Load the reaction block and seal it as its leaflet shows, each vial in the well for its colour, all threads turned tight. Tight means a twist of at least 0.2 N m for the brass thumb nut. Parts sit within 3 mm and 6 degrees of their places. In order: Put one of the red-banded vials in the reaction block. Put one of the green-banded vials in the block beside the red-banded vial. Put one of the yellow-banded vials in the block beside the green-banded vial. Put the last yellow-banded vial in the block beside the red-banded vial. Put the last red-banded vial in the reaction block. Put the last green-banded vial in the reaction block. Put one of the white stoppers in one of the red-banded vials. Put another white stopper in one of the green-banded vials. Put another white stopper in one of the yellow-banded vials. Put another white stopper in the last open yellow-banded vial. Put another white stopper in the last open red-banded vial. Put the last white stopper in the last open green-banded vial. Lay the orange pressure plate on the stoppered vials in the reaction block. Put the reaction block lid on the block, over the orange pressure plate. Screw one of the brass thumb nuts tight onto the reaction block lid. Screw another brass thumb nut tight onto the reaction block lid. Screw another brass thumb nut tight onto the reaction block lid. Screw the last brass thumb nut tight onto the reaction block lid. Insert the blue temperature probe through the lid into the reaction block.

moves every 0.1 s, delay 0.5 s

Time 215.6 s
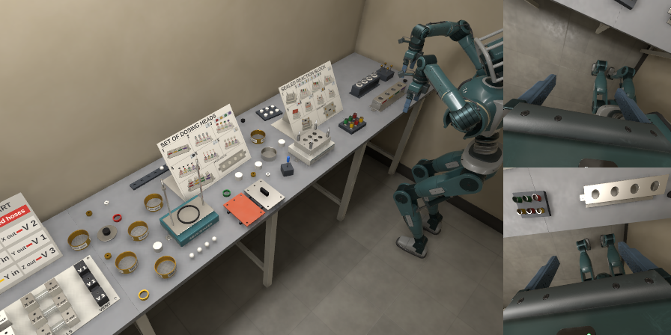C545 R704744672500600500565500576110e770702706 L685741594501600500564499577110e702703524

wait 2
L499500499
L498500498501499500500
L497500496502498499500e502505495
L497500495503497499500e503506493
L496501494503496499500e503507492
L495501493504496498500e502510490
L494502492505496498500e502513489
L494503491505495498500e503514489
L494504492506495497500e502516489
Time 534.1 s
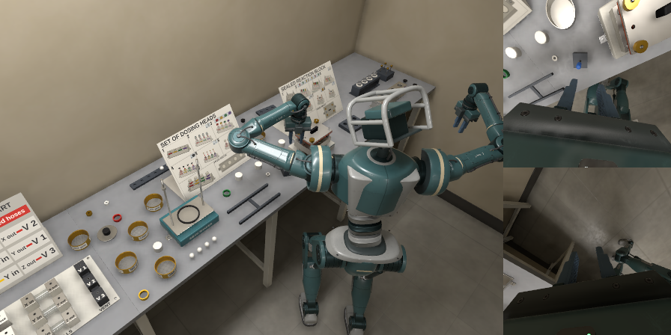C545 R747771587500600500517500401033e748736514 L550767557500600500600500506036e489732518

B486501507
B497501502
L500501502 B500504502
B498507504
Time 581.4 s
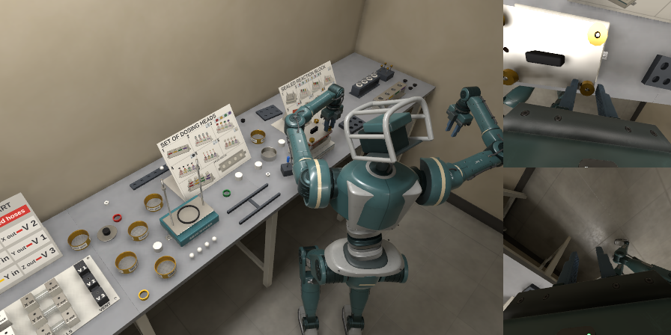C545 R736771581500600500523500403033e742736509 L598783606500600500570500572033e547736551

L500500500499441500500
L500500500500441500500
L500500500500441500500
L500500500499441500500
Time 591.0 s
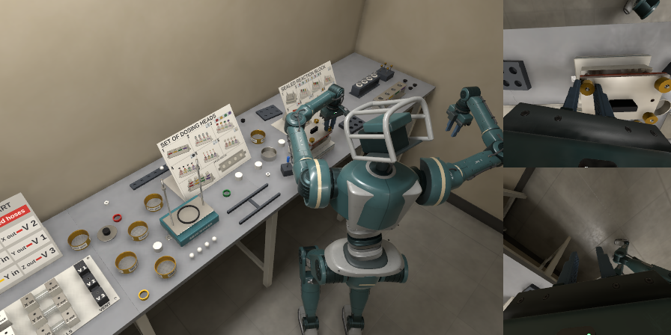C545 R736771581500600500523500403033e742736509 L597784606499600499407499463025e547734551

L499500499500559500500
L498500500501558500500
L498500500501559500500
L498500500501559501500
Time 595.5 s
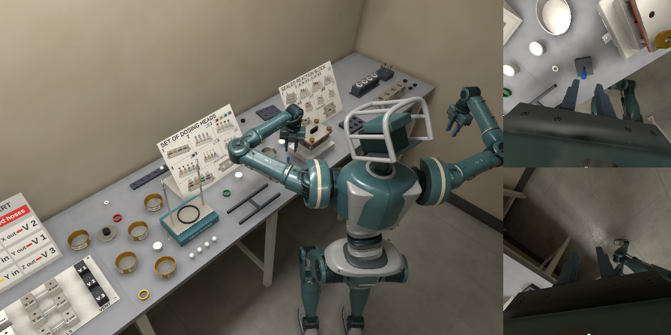C545 R736770581500600500523500403033e742736509 L546781560500600500599500490030e489738513

L497520503
L497523502
L499522501
L500519500
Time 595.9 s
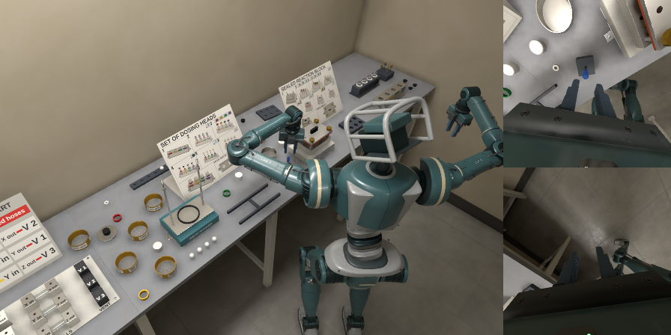C545 R736771581500600500523500403033e742736509 L545782560500600500599500490030e488739512

L500517500
L500510500
hold
hold
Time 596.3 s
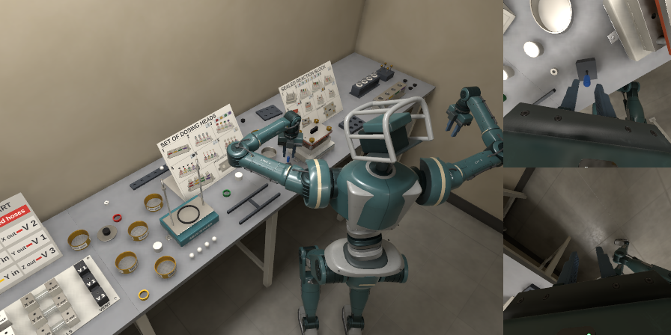C545 R736770581500600500523500403033e742736509 L544790561500600500599500490030e488741512

L500500500500500499478
hold
hold
hold
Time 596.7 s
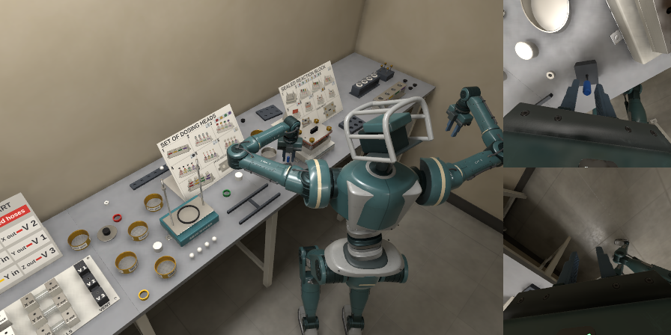C545 R736770581500600500523500403033e742736509 L544796561500600500599500490030e488744511

hold
hold
hold
hold
L500495500
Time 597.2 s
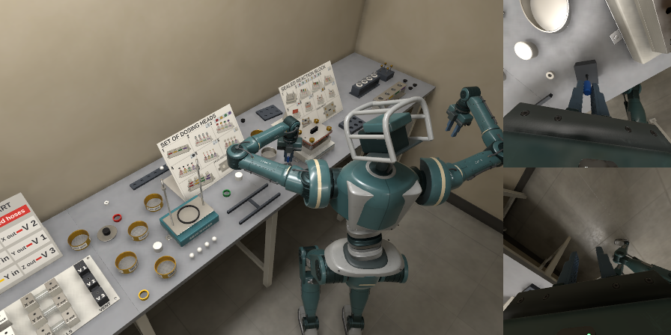C545 R736770581500600500523500403033e742736509 L544796561501600500599499490013e488744511

L500490500
L500485500
L500482500
L500479500
L500476501
L502475503
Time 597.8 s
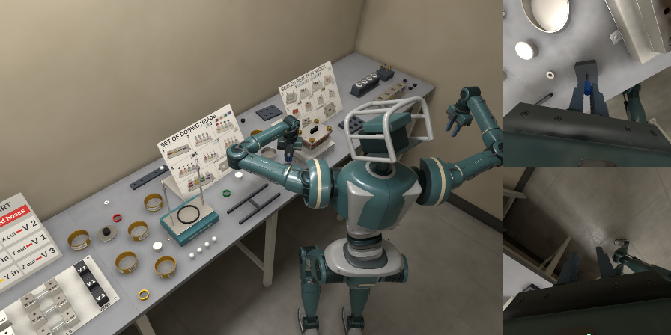C545 R736771581500600500523500403033e742736509 L544794561501600500599499490012e488743511

L505473506
L510469513500500501500e511486517
L514463519e517481523
L517462523500499500500
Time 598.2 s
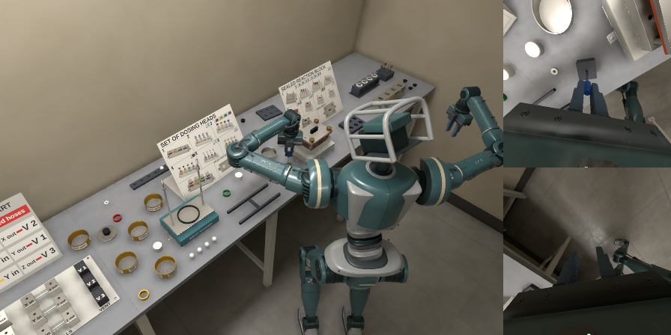C545 R736771581500600500523500403033e742736509 L544786561501600500599499490012e488741511

L519465525e524478525
L523474530500498500500e528475525
L526483535500497501500
L526493536500496501500
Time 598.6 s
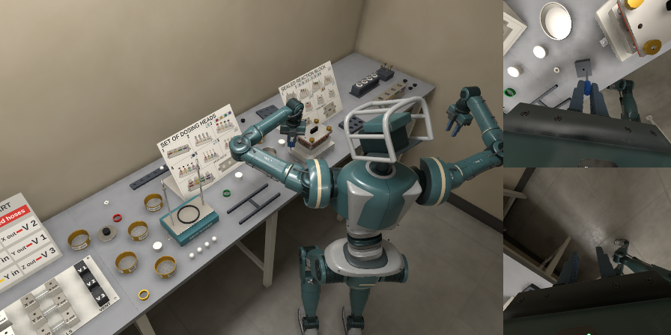C545 R736770581500600500523500403033e742736509 L547773565500600500599500490012e491737516

L525500534501496500500
L519506525501497500500
L511510515501498500500
L505508508
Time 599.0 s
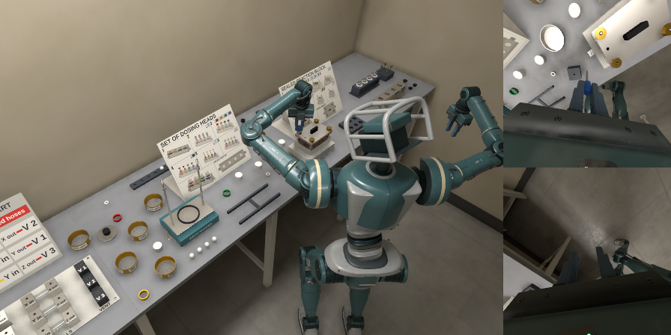C545 R736770581500600500523500403033e742736509 L556759577500600499600500492012e501727527

hold
hold
hold
L499501499
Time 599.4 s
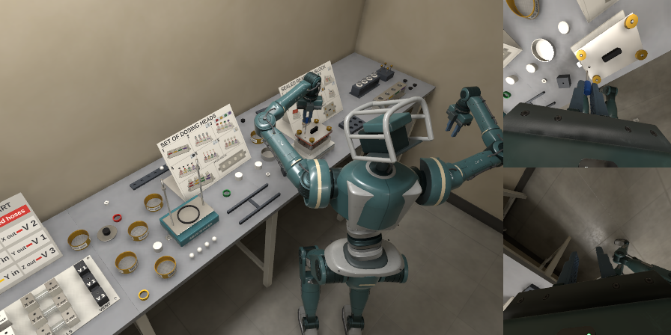C545 R736771581500600500523500403033e742736509 L566759589499600499600501497012e515724537

L500504499499500500500
L500506499
L500506499499500500500
L500505499499500500500
L500505499
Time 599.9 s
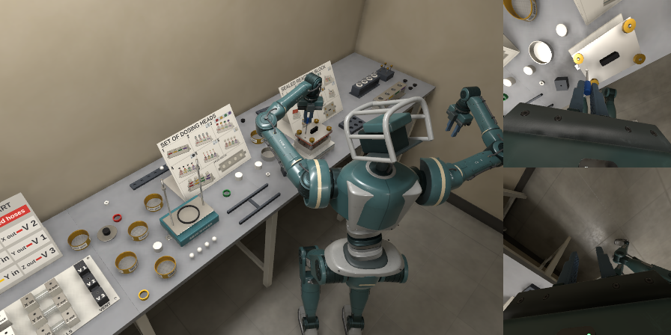C545 R736770581500600500523500403033e742736509 L567761591499600500600501498012e516725539

L500506500499500500500
L500506500
L500506500
L500505500
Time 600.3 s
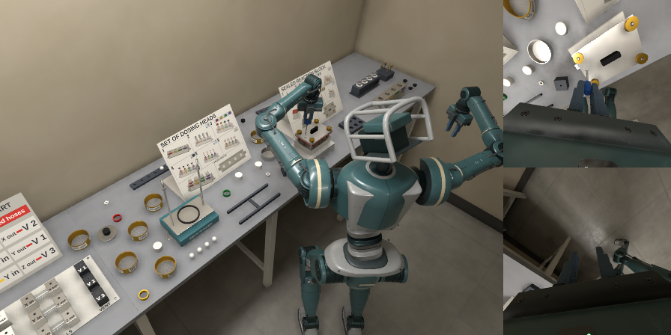C545 R736771581500600500523500403033e742736509 L566763590499600499600500498012e516726539

L500505500
L500506500
L500506500
L500505500
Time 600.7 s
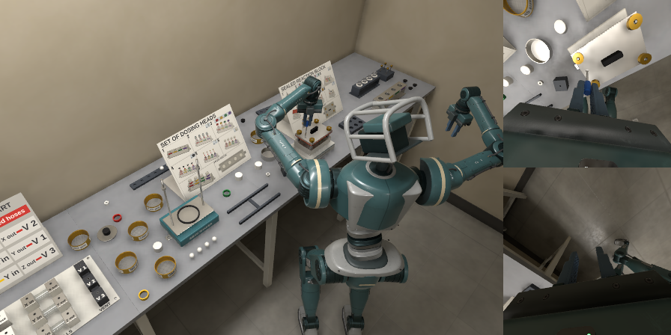C545 R736771581500600500523500403033e742736509 L567765590500600498600500498012e516727539

L500505500
L500506500
L500506500
L500506499
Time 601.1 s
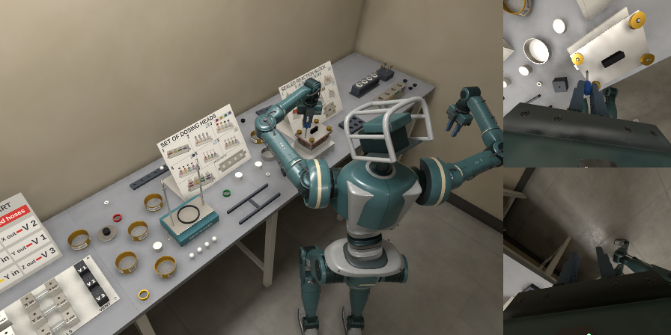C545 R736771581500600500523500403033e742736509 L567768590499600498600500498012e515729539

L500505499
L500505500
L501506500
L501506500
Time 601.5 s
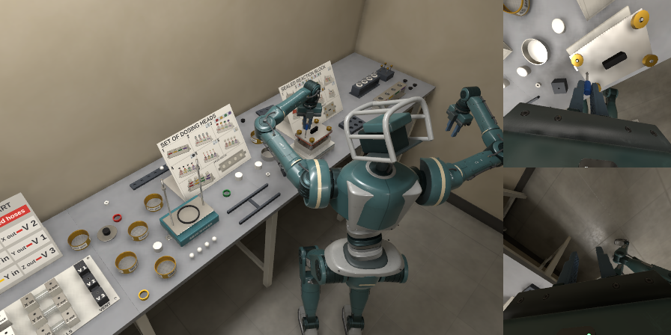C545 R736771581500600500523500403033e742736509 L566770590499600498600501498012e515730539

L500505500
L499505500
L500506500
L500506500
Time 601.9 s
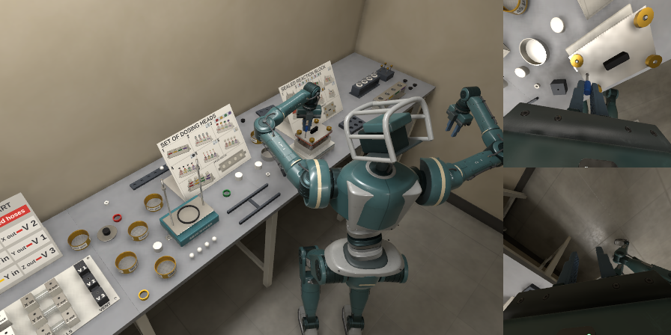C545 R736770581500600500523500403033e742736509 L566773590499600498600500498012e514731539

L500506500
L500506500
L500505500
L500505500
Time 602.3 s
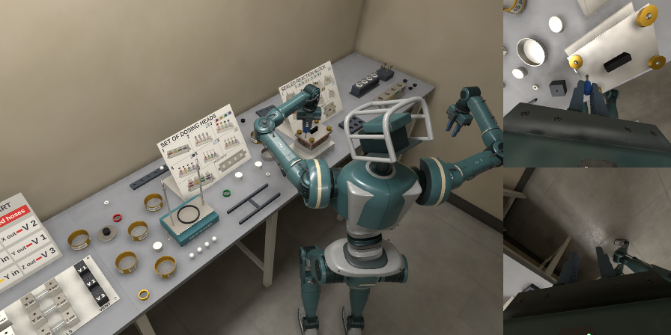C545 R736771581500600500523500403033e742736509 L567775590499600498600501498012e514732539

L500506500
L500506500
L500505500
L500505500
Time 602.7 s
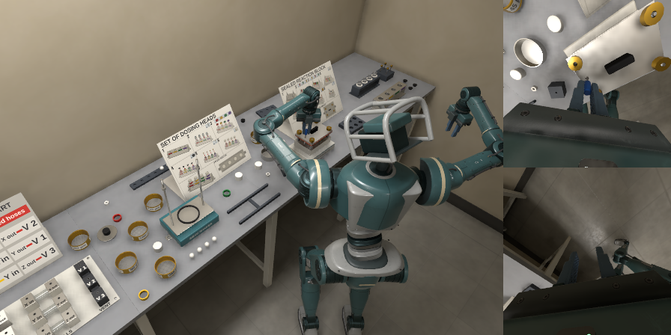C545 R736771581500600500523500403033e742736509 L567778590499600498600501498012e514733539

L500506500
L500506500
L500504500
hold
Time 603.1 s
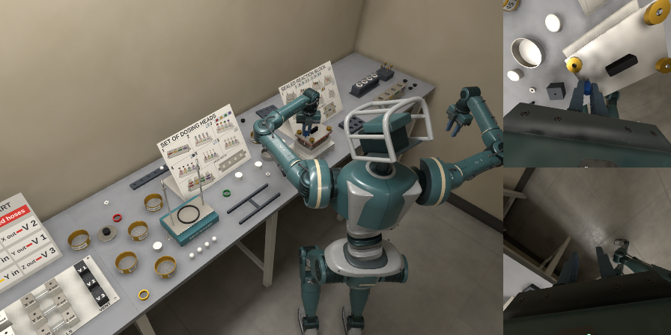C545 R736771581500600500523500403033e742736509 L567780590499600498600501498012e514734539

hold
L500500500
hold
hold
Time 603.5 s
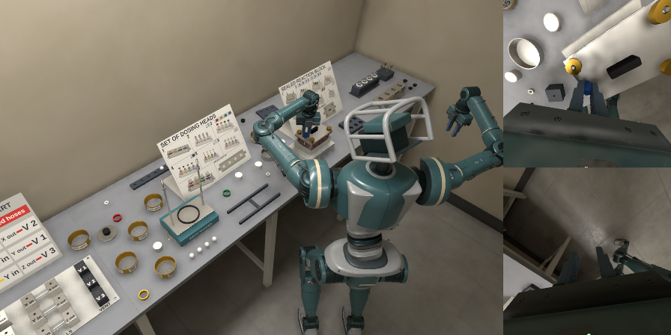C545 R736770581500600500523500403033e742736509 L567782590499600498600501498012e514735539

hold
L500500500500500500512
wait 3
L500496500
L500487500
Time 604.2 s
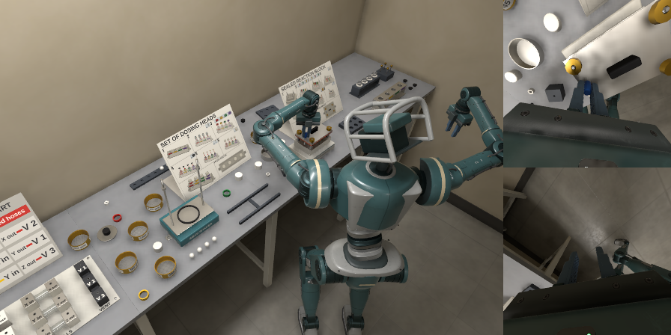C545 R736771581500600500523500403033e742736509 L567782590499600498600501498012e514735539

L501478497500500500526
L505474489
L510474480
L516476470
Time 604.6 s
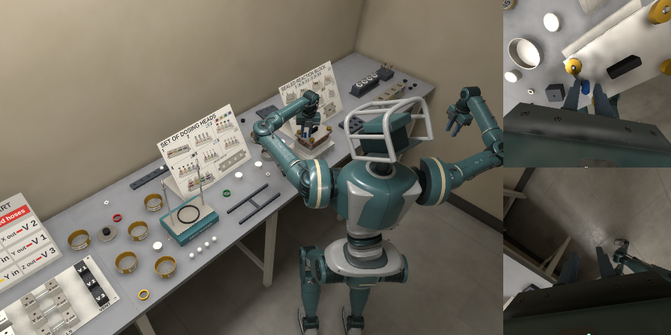C545 R736771581500600500523500403033e742736509 L567782590499600498600501498024e514735539

L519477463
L520477461
L520477461
L519479463499500499500e503486498
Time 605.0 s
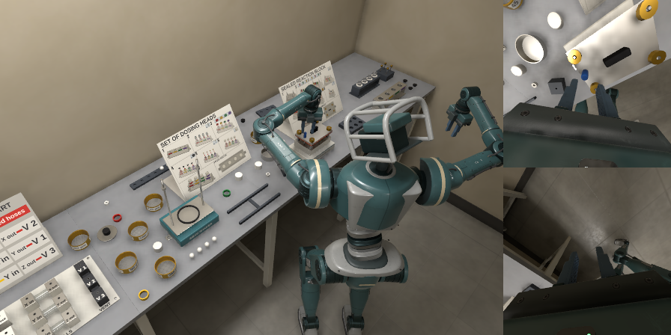C545 R736771581500600500523500403033e742736509 L568773587499600498600501498039e514732538

L517482468e503483497
L513486476e504481496
L508491484e502484495
L503496492e501491497
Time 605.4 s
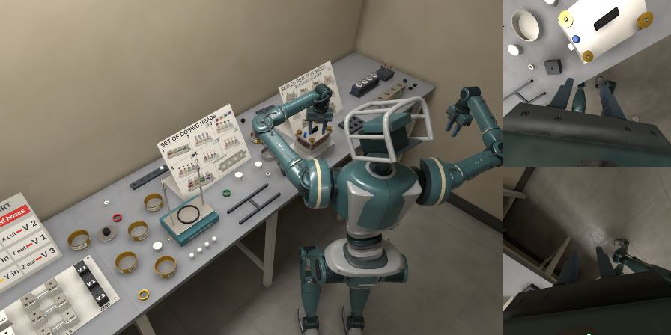C545 R736770581500600500523500403033e742736509 L576763571499600498600501498050e513727537

L501499498
hold
hold
hold
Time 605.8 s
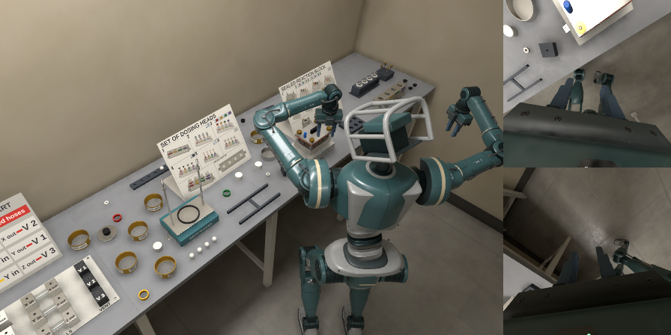C545 R736771581500600500523500403033e742736509 L583756559500600498600500498050e514720535

hold
hold
hold
hold
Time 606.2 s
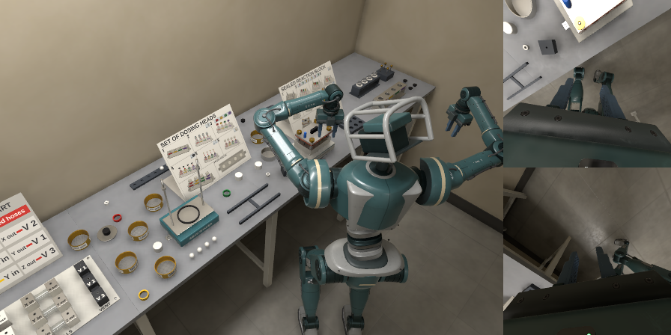C545 R736771581500600500523500403033e742736509 L583755558500600498600500498050e514718535

hold
hold
hold
hold
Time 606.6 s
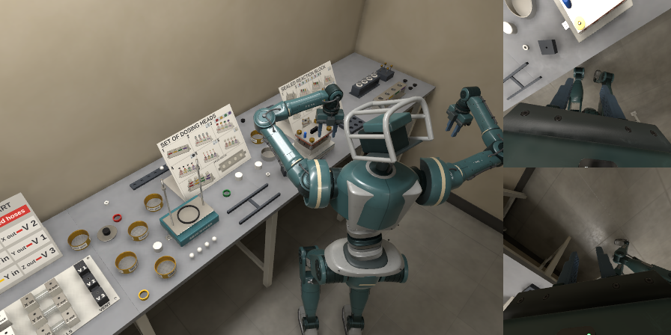C545 R736771581500600500523500403033e742736509 L583755558500600498600500498050e514718535

hold
hold
hold
hold
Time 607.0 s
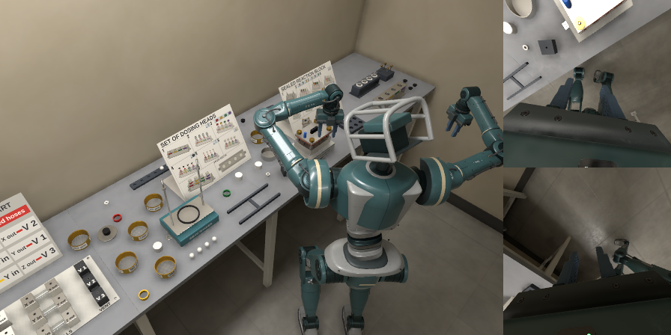C545 R736771581500600500523500403033e742736509 L583755558500600498600500498050e514718535

done
